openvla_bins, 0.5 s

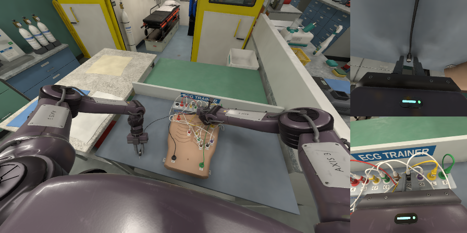R 211 -56 814, 21 -30 93, 97 21 -15, 12. L -216 217 712, 2 95 31, 100 -2 1, 26. Base. Camera 719, 0 -60 -80

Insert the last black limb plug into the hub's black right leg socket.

127 135 136 128 128 128 0 128 128 128 128 128 128 0 128 128 128
